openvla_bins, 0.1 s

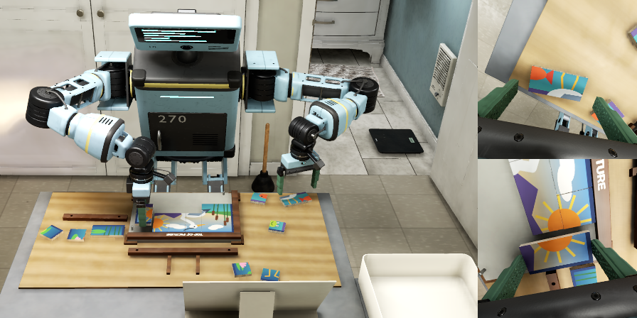R -282 157 1809, -4 84 54, 6 54 -84, 95. L 186 90 1943, -4 84 54, -93 16 -33, 110. Base. Camera 1173, 4 -84 -54

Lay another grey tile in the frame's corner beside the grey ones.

128 130 130 128 130 129 209 127 131 130 128 128 128 255 128 128 128
